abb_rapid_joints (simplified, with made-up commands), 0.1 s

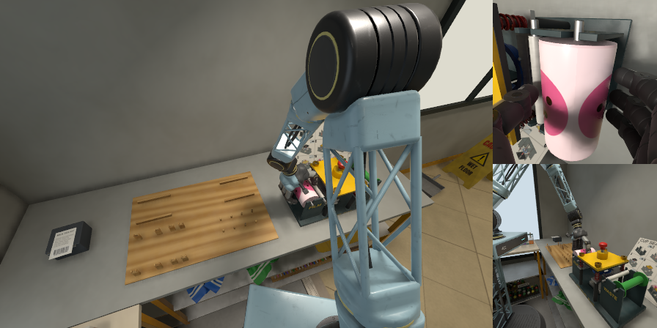R joints -25 29 -6 125 -52 33 -52, 613 65 161, 22 -43 -88, -41 78 -48, 92, tips 0 -59 176, 30 56 178, 0 56 178, -30 56 178. Torso joints 545. Base. Head 10 46. Camera 20 217 897, 69 12 -72, 17 -99 0
MoveAbsJ [-25.3,29.4,-5.8,124.5,-51.8,33.5,-51.6], v10, fine, tool0;
g_MoveTo 91.7;
Set_thumb [0.0,-59.0,176.1];
Set_index [30.3,56.1,178.2];
Set_middle [0.0,56.0,178.3];
Set_ring [-30.3,55.9,178.2];
Set_torso [544.5];
Set_base [0.0,0.0,0.0];
Set_head [9.6,45.8];

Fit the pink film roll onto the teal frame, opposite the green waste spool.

MoveAbsJ [-25.3,29.2,-5.7,124.6,-51.6,33.6,-51.7], v10, fine, tool0;
g_MoveTo 92.4;
Set_index [30.3,56.8,178.2];
Set_middle [0.0,56.7,178.3];
Set_ring [-30.3,56.6,178.1];
